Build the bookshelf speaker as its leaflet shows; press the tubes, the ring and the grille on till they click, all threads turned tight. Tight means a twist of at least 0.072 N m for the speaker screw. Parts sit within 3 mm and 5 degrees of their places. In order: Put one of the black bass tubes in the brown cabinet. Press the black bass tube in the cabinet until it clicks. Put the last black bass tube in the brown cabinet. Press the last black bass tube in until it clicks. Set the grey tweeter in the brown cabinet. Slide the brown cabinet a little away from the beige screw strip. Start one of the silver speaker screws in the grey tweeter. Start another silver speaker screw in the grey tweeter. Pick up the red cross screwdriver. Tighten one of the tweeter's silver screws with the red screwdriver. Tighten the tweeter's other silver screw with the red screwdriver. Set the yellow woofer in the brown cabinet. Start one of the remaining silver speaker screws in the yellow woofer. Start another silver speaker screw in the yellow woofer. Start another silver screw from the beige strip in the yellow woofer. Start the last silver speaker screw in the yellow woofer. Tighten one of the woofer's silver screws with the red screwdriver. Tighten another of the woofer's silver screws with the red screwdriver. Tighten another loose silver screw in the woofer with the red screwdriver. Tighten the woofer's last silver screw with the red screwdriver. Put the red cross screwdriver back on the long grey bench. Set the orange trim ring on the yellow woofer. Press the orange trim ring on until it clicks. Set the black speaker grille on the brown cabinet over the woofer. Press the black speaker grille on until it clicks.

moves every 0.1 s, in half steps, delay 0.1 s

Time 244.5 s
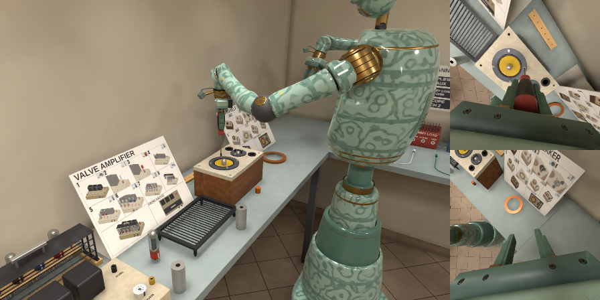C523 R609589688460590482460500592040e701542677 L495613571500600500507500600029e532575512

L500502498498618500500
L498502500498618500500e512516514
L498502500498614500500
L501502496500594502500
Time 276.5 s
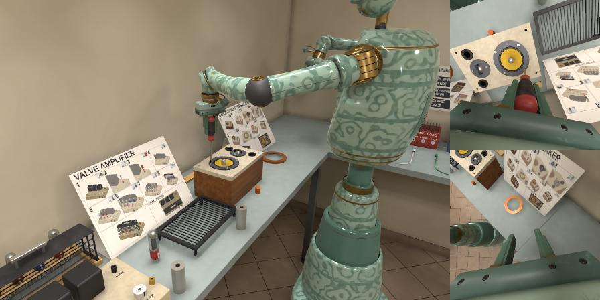C523 R609589688460590482460500592040e701542677 L484613554500600500408500461029e526556496

L502502498498618500500
L500502498498620500500
L500502498498618500500
L500502498498618500500
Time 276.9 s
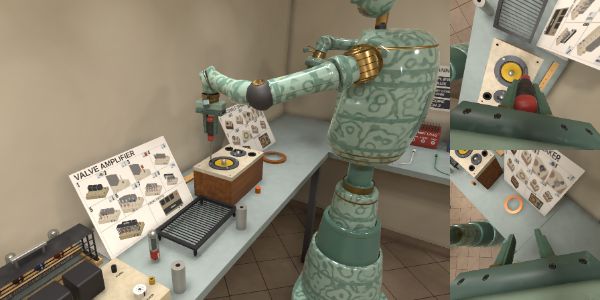C523 R609589688460590482460500592040e701542677 L484613554500600500411500547029e527559496

L500502498498620500500
L500502498498618500500
L500502498498618500500
L500502498498618500500
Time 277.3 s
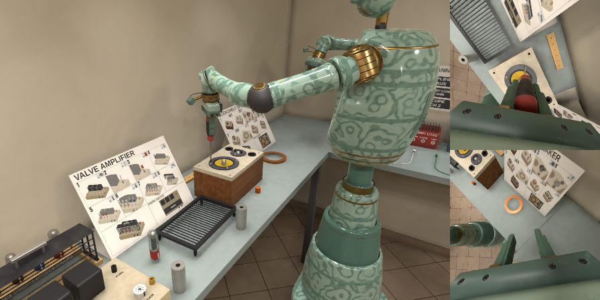C523 R609589688460590482460500592040e701542677 L484613554500600500480500598029e527562496

L500502498498620500500
L498502498498618500500
L502502498498614502500
L502502498498594502500
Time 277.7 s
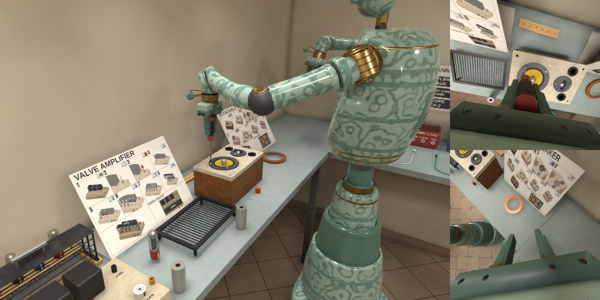C523 R609589688460590482460500592040e701542677 L484613554500600500564500577029e528564497

L497502496500568500500
L500496500498536500500
L500490500498506500500
L500488498500460500500
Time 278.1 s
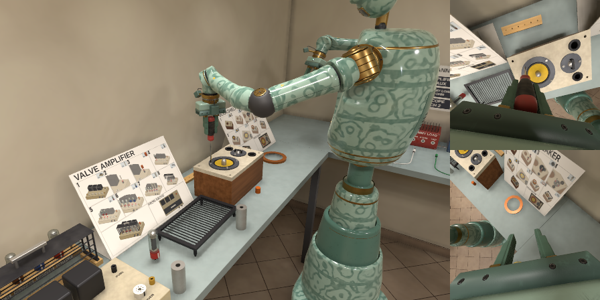C523 R609589688460590482460500592040e701542677 L484613554500600500589501545029e529566498

L500494498502418500500
L500498498502396500500
L500498500500386500500
L500498502500384500500
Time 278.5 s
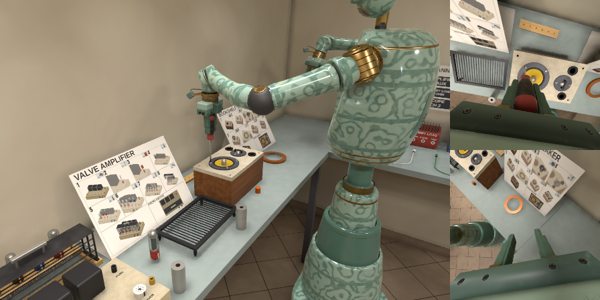C523 R609589688460590482460500592040e701542677 L484612554500600500547500588029e528564497

L502498500502382500500
L502498500502382500500
L502498498502382500500
L502500500500382500500
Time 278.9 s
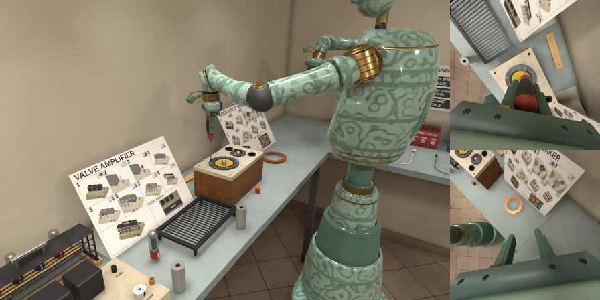C523 R609589688460590482460500592040e701542677 L484612554500600500461500592029e527561496

L502498502500382500500
L500498500502382500500
L500498498502382500500
L502498498502382500500
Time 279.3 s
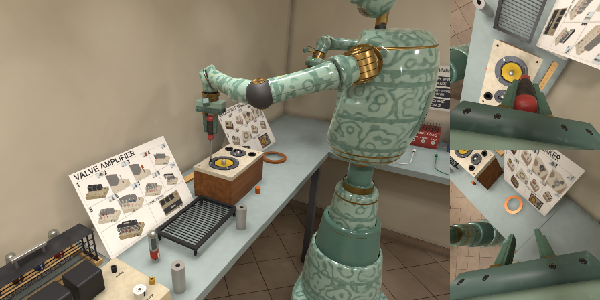C523 R609589688460590482460500592040e701542677 L484612554499600500404500528029e526558495

L502498498502380500500
L500498500502382500500
L498500502500382498500
L498500500502382498500
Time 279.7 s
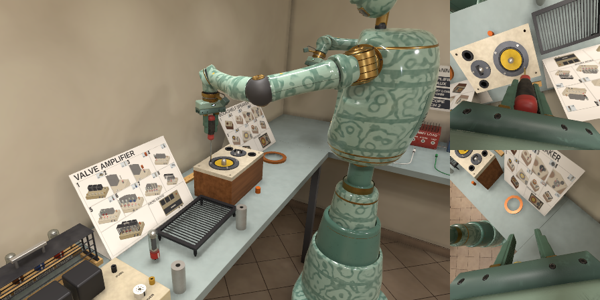C523 R609589688460590482460500592040e701542677 L484612554500600500418500443029e526556495

L500498500502384500500
L504498499500382502500
L502498500500384500500
L500498500502396500500
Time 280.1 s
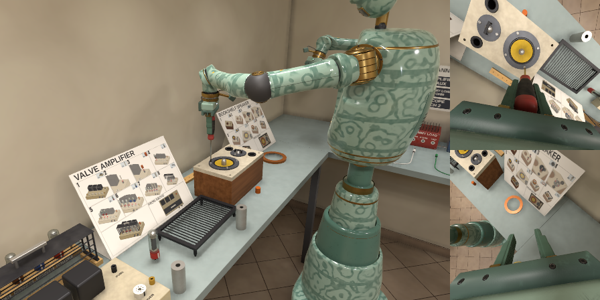C523 R609589688460590482460500592040e701542677 L484612554500600499493499400029e525553495

L500498500502412500500
L500498500500448500500
L500498500
L500498500500498500500
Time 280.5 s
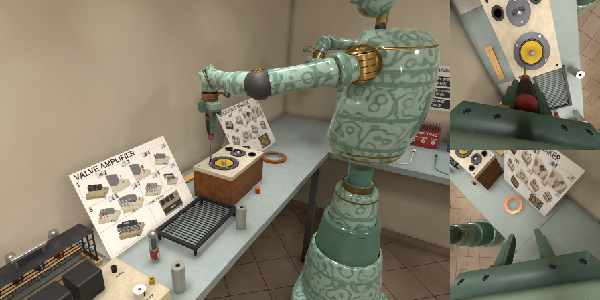C523 R609589688460590482460500592040e701542677 L484612554500600500543500410029e525551495

hold
L502500500
L502506500
L500510500500506500500
L500508500500542500500
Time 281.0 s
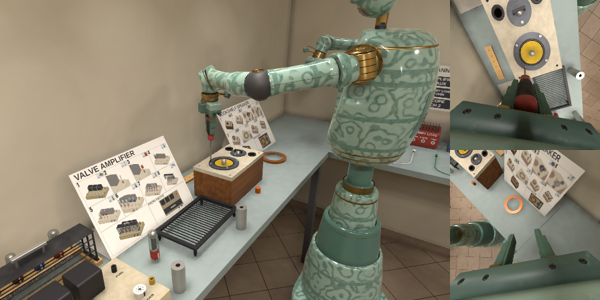C523 R609589688460590482460500592040e701542677 L484613554500600500543500410029e525551495

L504504497500582502500
L504504497500604502500
L502504498498614500500
L498504498498618498500
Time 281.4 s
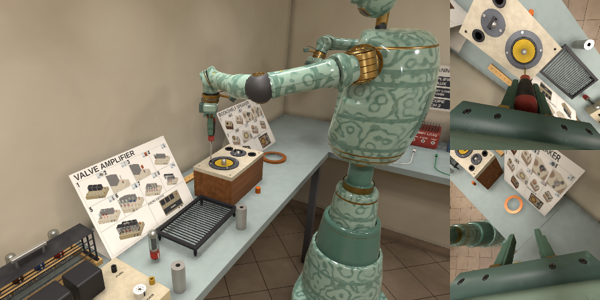C523 R609589688460590482460500592040e701542677 L484613554499600500483500401029e525553495

L498504498498620498500
L500504498498620500500
L504504497498620502500
L500504498498620500500
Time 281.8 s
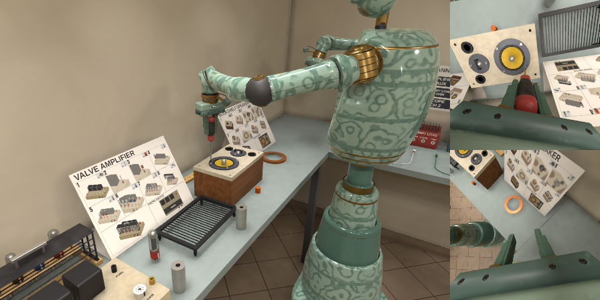C523 R609589688460590482460500592040e701542677 L484613554500600500413500451029e526556495

L502504498498620500500
L500504498498620500500
L500504498498620500500e502506502
L500504498498620500500
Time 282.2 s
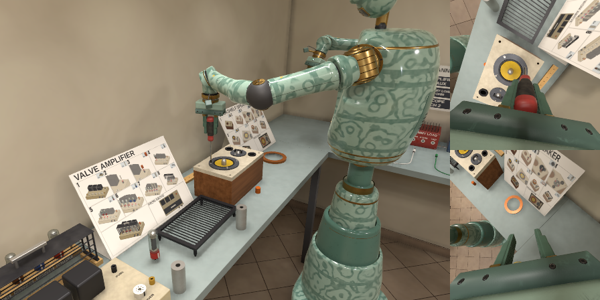C523 R609589688460590482460500592040e701542677 L484613554500600500407500537029e527559496

L500504498498620500500
L500504498498618500500
L502504498498618502500
L502504498498620502500
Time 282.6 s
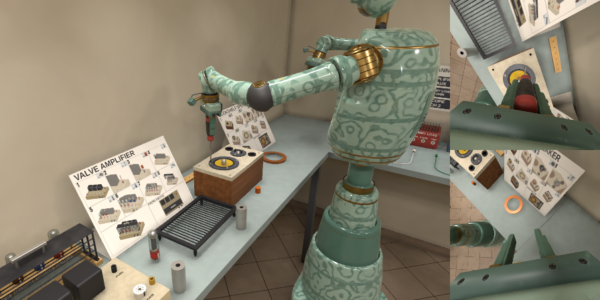C523 R609589688460590482460500592040e701542677 L484613554500600500470500595029e527560496

L500504498498620500500
L500504498498620500500
L500504498498616500500
L498502498498606500500
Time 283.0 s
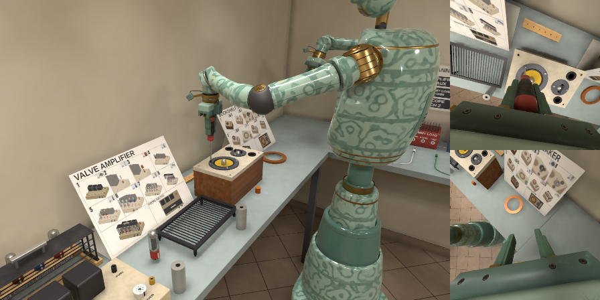C523 R609589688460590482460500592040e701542677 L484613554500600500555500583029e528563497

L498502498498590500500
L497496496500552500500
L502490498500512502500
L502490498500460502500
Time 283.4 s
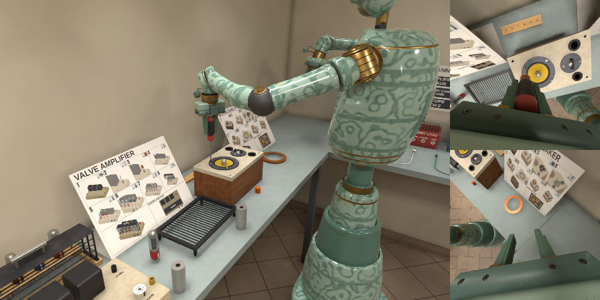C523 R609589688460590482460500592040e701542677 L484613554501600500589499545029e528565498

L500494500500418500500
L502498502500396500500
L500498502500388500500
L500500498502382500500
